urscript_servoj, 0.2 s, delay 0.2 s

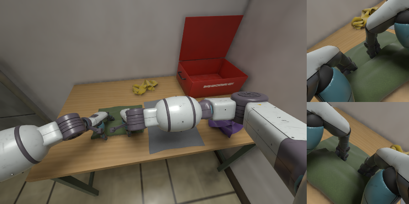R joints 88 34 -91 119 23 -74 85, 625 53 824, 5 12 -99, 99 15 7, 97, tips 22 2 153, 29 123 155, 6 117 155. L joints 77 60 -76 122 33 -54 60, 631 162 822, 2 -12 -99, -97 26 -5, 101, tips 22 -2 153, 30 -128 154, 6 -120 155. Torso joints 461. Base. Head -12 45. Camera 206 -17 1422, 69 -15 -71, -21 -98 0
servoj([1.5341, 0.5895, -1.5816, 2.0704, 0.3959, -1.2987, 1.4895]) # right
rq_move(46) # right
set_thumb([0.022, 0.002, 0.153]) # right
set_index([0.029, 0.123, 0.155]) # right
set_middle([0.006, 0.117, 0.155]) # right
servoj([1.3425, 1.0426, -1.3352, 2.1319, 0.5770, -0.9433, 1.0555]) # left
rq_move(38) # left
set_thumb([0.022, -0.002, 0.153]) # left
set_index([0.030, -0.128, 0.154]) # left
set_middle([0.006, -0.120, 0.155]) # left
set_torso([0.461])
set_base([0.000, 0.000, 0.0000])
set_head([-0.2114, 0.7861])

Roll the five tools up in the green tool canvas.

servoj([1.5331, 0.5895, -1.5813, 2.0741, 0.3964, -1.3022, 1.4902]) # right
rq_move(97) # right
set_thumb([0.022, 0.022, 0.154]) # right
set_index([0.029, 0.108, 0.156]) # right
set_middle([0.006, 0.109, 0.155]) # right
servoj([1.3413, 1.0432, -1.3348, 2.1349, 0.5759, -0.9455, 1.0576]) # left
rq_move(109) # left
set_thumb([0.023, -0.025, 0.154]) # left
set_index([0.030, -0.111, 0.158]) # left
set_middle([0.006, -0.110, 0.155]) # left
set_base([0.000, 0.000, -0.0001])
